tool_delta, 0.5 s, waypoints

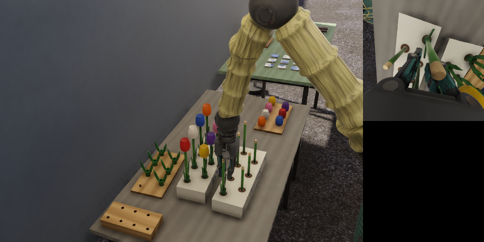R 123 900 1070, 0 100 0, -90 0 43, 19. Base. Camera 1043, -3 53 85, 100 5 0

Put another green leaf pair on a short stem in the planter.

R503519322500500461500 B500500500
